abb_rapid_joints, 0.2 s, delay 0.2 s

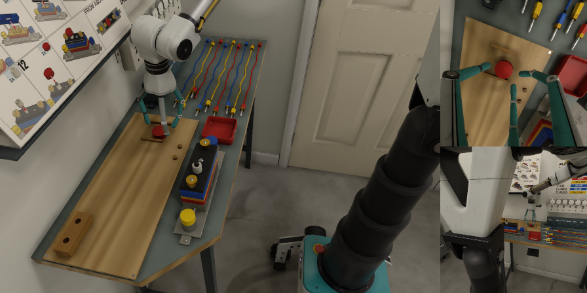R joints 85 24 -114 85 85 -63 -105, 631 -95 40, 4 -1 -100, -98 19 -4, 59, tips 0 -65 200, 18 10 201, -19 10 201. Torso joints 504. Base. Camera 317 540 663, 16 -68 -72, -98 -21 -3
MoveAbsJ [85.1,23.5,-114.3,84.9,84.5,-62.8,-104.9], vmax, fine, tool0;
g_MoveTo 58.6;
Set_thumb [0.0,-65.0,199.7];
Set_index [18.1,10.2,201.1];
Set_middle [-18.5,10.5,201.3];
Set_torso [504.0];
Set_base [0.0,0.0,0.0];

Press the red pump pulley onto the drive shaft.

g_MoveTo 40.5;
Set_thumb [0.0,-66.3,199.7];
Set_index [5.5,3.1,199.9];
Set_middle [-5.8,3.3,199.7];
